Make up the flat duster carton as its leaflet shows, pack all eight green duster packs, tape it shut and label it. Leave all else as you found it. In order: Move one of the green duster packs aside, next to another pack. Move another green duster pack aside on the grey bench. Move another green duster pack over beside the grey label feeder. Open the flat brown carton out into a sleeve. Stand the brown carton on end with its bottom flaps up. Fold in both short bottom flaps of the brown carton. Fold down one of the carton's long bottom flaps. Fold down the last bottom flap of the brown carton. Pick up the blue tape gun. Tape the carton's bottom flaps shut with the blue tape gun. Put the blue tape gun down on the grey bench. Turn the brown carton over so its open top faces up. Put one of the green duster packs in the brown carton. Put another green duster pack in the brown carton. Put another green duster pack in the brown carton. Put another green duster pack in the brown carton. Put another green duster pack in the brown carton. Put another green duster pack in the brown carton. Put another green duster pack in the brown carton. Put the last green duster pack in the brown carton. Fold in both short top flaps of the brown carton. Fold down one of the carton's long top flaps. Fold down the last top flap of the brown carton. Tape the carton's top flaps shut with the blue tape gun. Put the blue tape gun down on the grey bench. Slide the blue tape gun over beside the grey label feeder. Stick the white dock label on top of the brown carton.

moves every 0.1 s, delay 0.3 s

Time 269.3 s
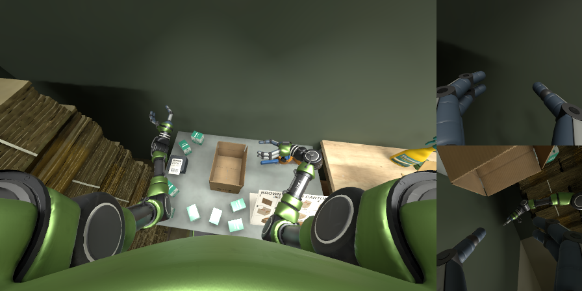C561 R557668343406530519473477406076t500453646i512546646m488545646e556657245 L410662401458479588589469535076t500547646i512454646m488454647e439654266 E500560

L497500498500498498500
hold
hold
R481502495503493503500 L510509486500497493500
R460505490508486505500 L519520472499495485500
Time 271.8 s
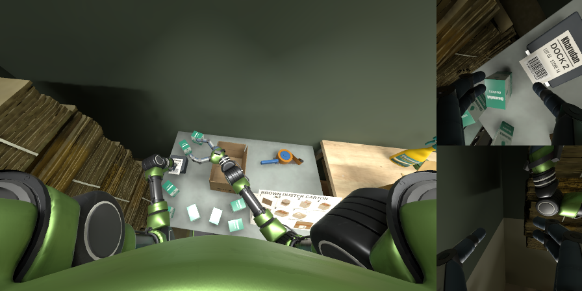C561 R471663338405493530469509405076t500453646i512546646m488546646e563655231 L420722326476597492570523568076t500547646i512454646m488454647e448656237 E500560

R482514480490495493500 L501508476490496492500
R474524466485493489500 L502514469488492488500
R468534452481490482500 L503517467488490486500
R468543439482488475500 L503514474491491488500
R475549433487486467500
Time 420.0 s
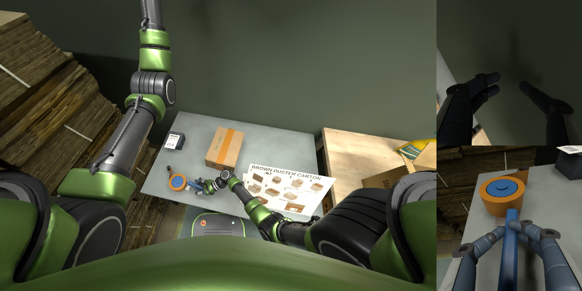C561 R465729308420554524529500596009t500486644i512506643m488518646e553656247 L477531444519564574542426553030t500524645i512477646m488477647e454574337 E500560

hold
hold
R500500500499500499500
Rt500520490i500506504
hold
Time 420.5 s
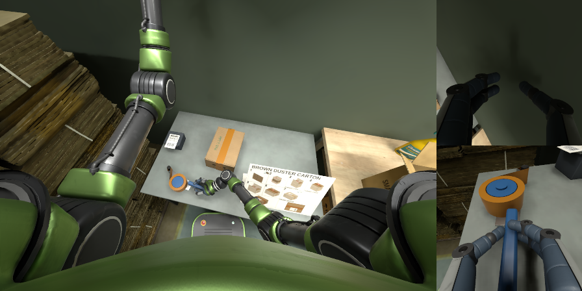C561 R465730309419553525529499596009t500485644i512506643m488518646e553657248 L477532444519564574542426553030t500524645i512477646m488477647e454574337 E500560

hold
R500499499
hold
hold
hold
R501502499t500516493m500477490 L506517490502503511500
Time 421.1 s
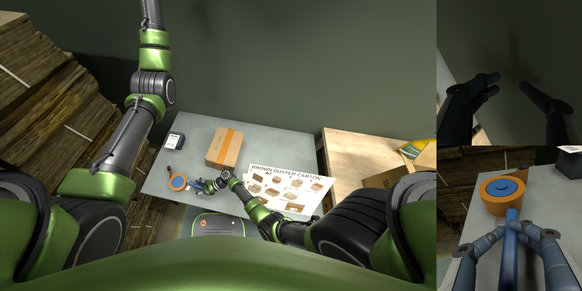C561 R465730308419554524528499596009t500486644i512506643m488518646e553656247 L477531444519564574542426553030t500524645i512477646m488477647e454574337 E500560

R501504499t500506498i500502502m500491497 L511536482505507522500
R501503499499501499500t500499500i500501500m500501500 L516558473508510535500
Rt500498500i500502500m500502500 L516571468510513542500
Rt500497500i500504501m500503500 L515579464510515547500
R501501498t500497500i500506501m500504500 L512582462510516548500
R501497498t500488500i500520503m500511500 L511584461510517548500
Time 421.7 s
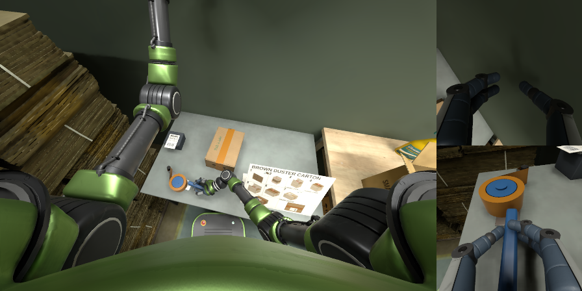C561 R465730309419553525528499596011t500484645i512506643m488519646e553656247 L479540440512564576558433547030t500524645i512477646m488477647e456583335 E500560

R501491498t500487500i500529504 L509584460509518548500
R500483499i500531503m500506500 L509584459509519548500
R500474499t500495500i500518502m500502500 L508584459508521547500
R500467499i500502500 L509584459508522546500
R501464497t500494500i500500501m500506500 L509584459508523545500
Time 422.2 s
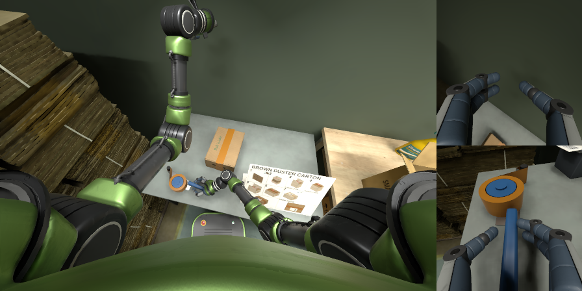C561 R465729308420555525529500596039t500472645i512525645m488529646e553656246 L484575425489551585596485521030t500524645i512477646m488477647e461613321 E500560

R507474489497503496500t500486500i500508500m500514500 L510584458508525543500
R515487479495506492500t500478500i500518500m500522500 L510583458508526542500
R523493472494506488500t500474500i500524500m500526500 L510583458509526540500
R529491471495505486500t500473500i500522500m500525500 L510582458509527538500
R533484475496502484500t500481501i500518501m500522500 L510582457510527536500
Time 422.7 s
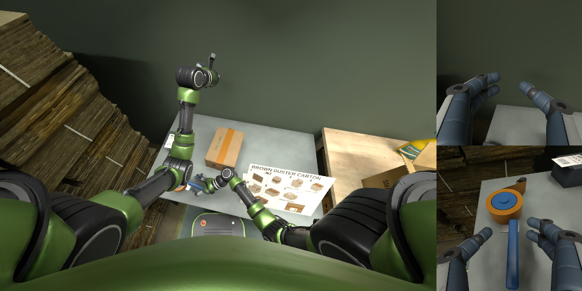C561 R466718307421557525530500595061t500460645i512539647m488538647e557657241 L487608410491533594590543494030t500524645i512477646m488477647e460637299 E500560

R536479482498500483500t500489500i500512500 L509581456510527534500
R537476490499499483500t500494500i500509500 L508581455511527532500
R538475498500499483500i500504499 L506580454511527531500
R539475505500500483500 L505579452512526530500
R539476511500501483500 L503578450513526529500
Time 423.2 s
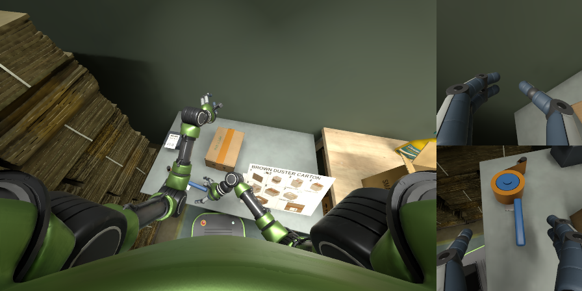C561 R478713298435572524535499594124t500429646i512569647m488571647e564655230 L492640394512520597552582476030t500524645i512477646m488477647e454652273 E500560

R539478515500503483500 L501577447514525528500
R537480520500505484500 L499574446515524527500
R536482524500507485500 L497565450514521523500
R534484527500508486500 L496553457512517519500
R532486531500510487500 L497534471508511513500
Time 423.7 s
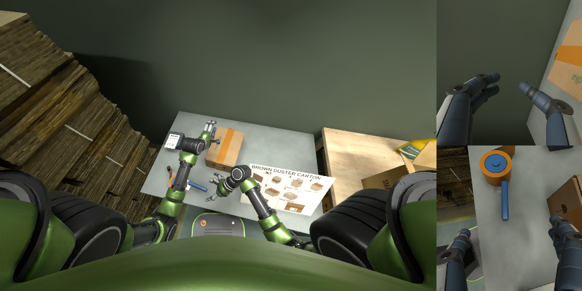C561 R494704301453585525535492593126t500426646i512571646m488572647e564654226 L494671376539514591507598482030t500524645i512477646m488477647e446657248 E500560

R530488533501512489500
R528490537501514490500 L500507493
R526492538501515492500
R522494541501515494500
R520496542501516496500
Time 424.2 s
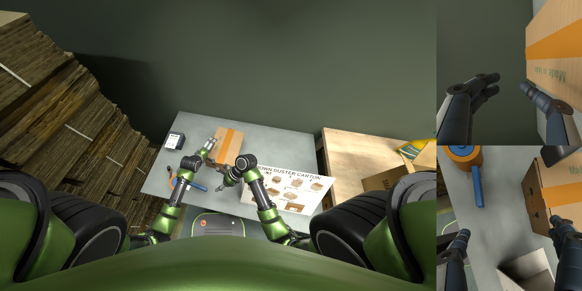C561 R507698313472591529544485589126t500426646i512572646m488572647e560656231 L493688363552512584484599496030t500524645i512477646m488477647e442656234 E500560

R517498543501516497500
R515499544502517498500
R512500545502517500500
R511501545503517501500 L500499499
R509501541503515502500
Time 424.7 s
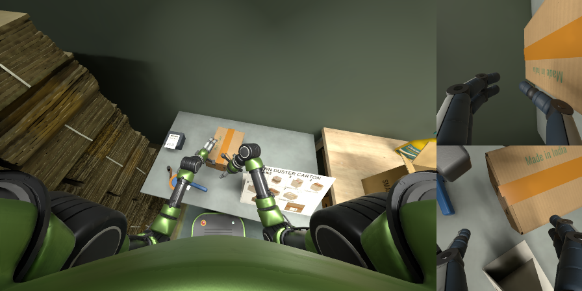C561 R515697328484593534559481579126t500427646i512572646m488572647e556657240 L493688362553512584484599496030t500524645i512477646m488477647e442656234 E500560

R507501534502512501500
R504501521501508501500
R502500511
hold
hold
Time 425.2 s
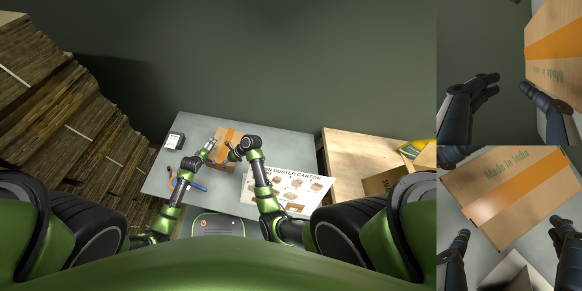C561 R520697346492592539575480563126t500427646i512572646m488572647e554656250 L493688362553512584484599496030t500524645i512477646m488477647e442656233 E500560

hold
hold
hold
L499499500
R499500499 L498500501
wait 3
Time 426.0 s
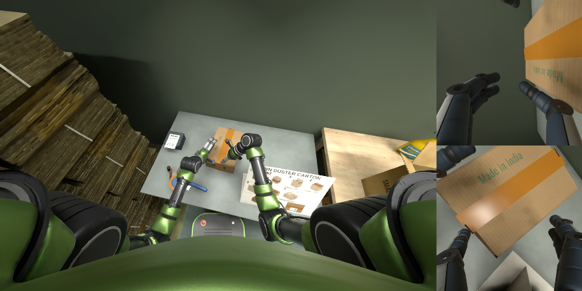C561 R520697348492592539577480561126t500427646i512572646m488572647e554656252 L493688362553512584484599496030t500524645i512477646m488477647e442656233 E500560

hold
R500498499 L500498499
R500493499e500494499 L500493499e500494500
R500485499e500485499 L500484499e500485500
R500475499e500477500 L500475499e500477500
R500468499e500473500 L500468499e500473500
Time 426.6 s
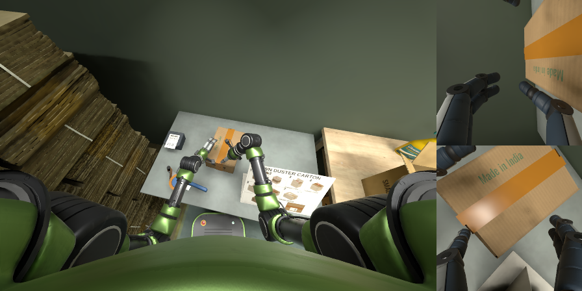C561 R520697348492592539577480561126t500427646i512572646m488572647e554656252 L493688363553512584484599496030t500524645i512477646m488477647e442656234 E500560

R500466499e500472501 L500466499e500472500
R500467499e500472501 L500467499e500472500
R500469499e500472500 L500470499e500472500
R500473499e500472499 L500474499e500472500
R500481499e500474499 L500481499e500474501
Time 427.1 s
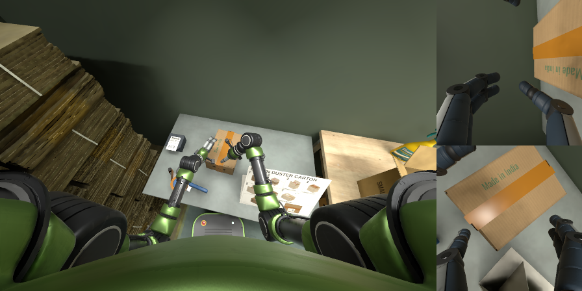C561 R520696348492592540577480561126t500427646i512572646m488572647e554657253 L493687363553512584484599496030t500524645i512477646m488477647e442657234 E500560

hold
hold
hold
hold
hold
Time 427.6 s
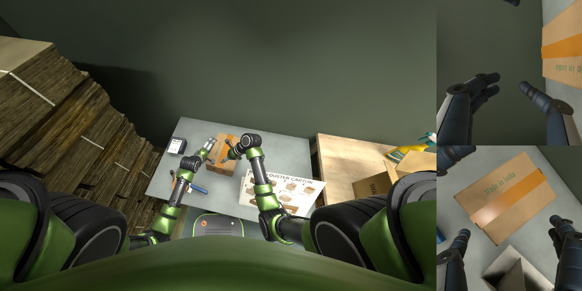C561 R520698348492592540577480561126t500427646i512572646m488572647e554657252 L493688363553512584484599496030t500524645i512477646m488477647e442656234 E500560

B502502504
B507507515
B513515532
B519522547
B525528559
B528532566
